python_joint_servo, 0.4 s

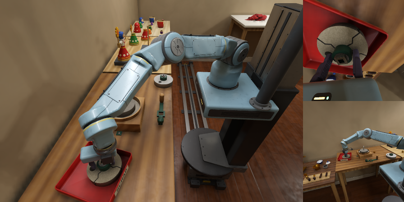R joints -35 72 28 49 -52 76 -73, 554 493 51, 1 0 -100, -94 -33 -1, 53. Torso joints 543. Base. Camera 382 767 557, 7 -77 -64, -100 -8 -2
arm.servo_j([-0.610, 1.249, 0.491, 0.855, -0.899, 1.333, -1.266])
arm.gripper.move(0.053)
torso.move(0.543)
base.move(0.000, 0.000, 0.000)

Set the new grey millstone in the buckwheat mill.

arm.servo_j([-0.519, 1.060, 0.511, 1.131, -0.861, 1.249, -1.185])
